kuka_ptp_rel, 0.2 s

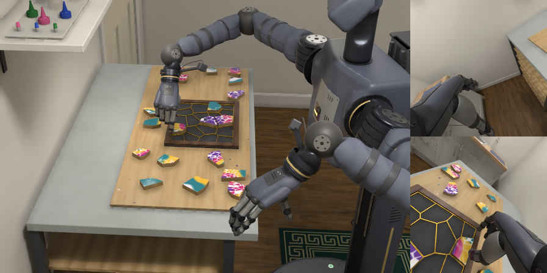R joints 90 72 -100 98 120 -58 -59, 502 -317 895, 0 0 -100, 30 95 0, 29, tips 15 16 124, 15 77 125, 6 43 74, -10 40 66, -21 39 60. L joints 110 94 -81 128 85 -82 34, 421 384 1080, 0 0 -100, -100 0 0, 96, tips 15 12 123, 21 -106 124, 4 -106 125, -13 -107 122, -28 -104 102. Torso joints 646. Base. Camera 726 1244 1867, -17 -82 -54, -98 20 1

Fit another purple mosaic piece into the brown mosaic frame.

R: PTP_REL {A1 2.62, A2 -6.50, A3 -3.58, A4 -2.32, A5 -3.40, A6 7.16, A7 12.28}
R: GRIP(30.7)
R: SET_thumb({thumb_x 0.2, thumb_y -3.3, thumb_z 0.0})
R: SET_index({index_x 0.3, index_y 2.7, index_z 0.0})
L: PTP_REL {A1 0.14, A2 0.17, A3 -0.19, A4 0.16, A5 -0.04, A6 0.08, A7 0.00}
SET_torso({t1 0.8})
